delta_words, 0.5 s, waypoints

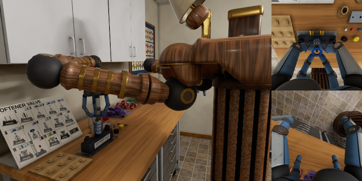R 492 278 1562, 0 100 0, -70 0 -72, 195, tips 0 -110 179, 109 0 179, 0 109 179, -109 0 179. L -224 279 970, 0 100 0, -35 0 94, 35, tips 0 28 178, 27 0 178, 0 -26 178, -27 0 178. Base. Camera 1411, 0 15 99, 100 3 0

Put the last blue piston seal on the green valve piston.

R right 0 L down 30 close 15t500490496i484500492m500515492r516499492 B500500500
